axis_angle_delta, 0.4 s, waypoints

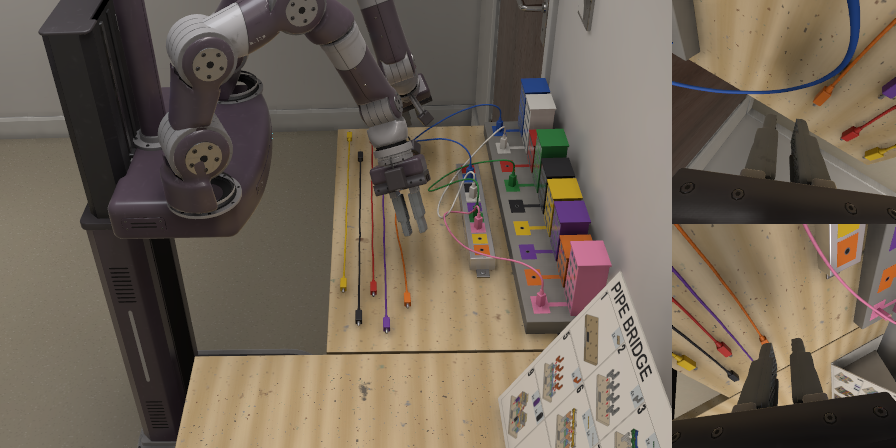R 424 -155 106, 25 -46 -85, 94 -9 33, 18. L 440 275 86, 17 53 -83, -93 -18 -31, 18. Base. Camera 364 -1375 1049, -5 79 -61, 100 3 -5

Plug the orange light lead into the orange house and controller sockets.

right position: -1.7 -6.9 -4.5; rotation: -0.74 0.67 0.02 29.4
left position: -2.4 -1.3 -2.5; rotation: 0.67 0.68 -0.29 28.5
